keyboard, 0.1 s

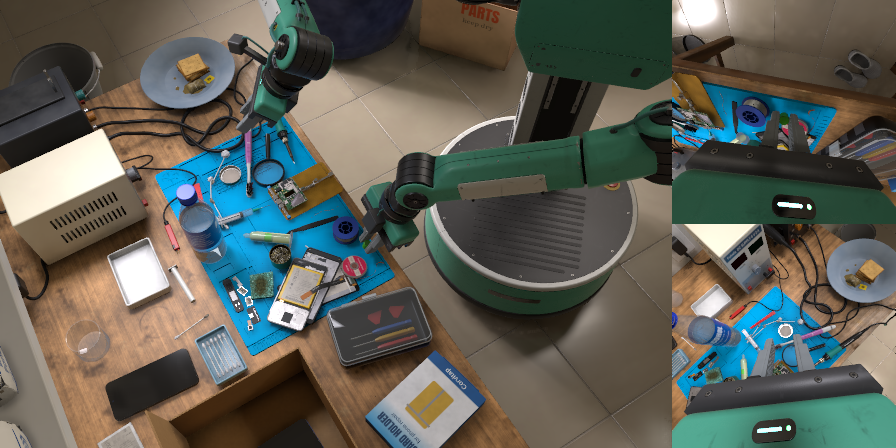R -205 940 772, -58 81 7, 10 -1 99, 28. L 12 1095 597, -38 93 -2, 42 15 -90, 14. Camera 1130, -4 86 50, 100 5 0

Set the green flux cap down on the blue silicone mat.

L> a1 f3 w1 x14
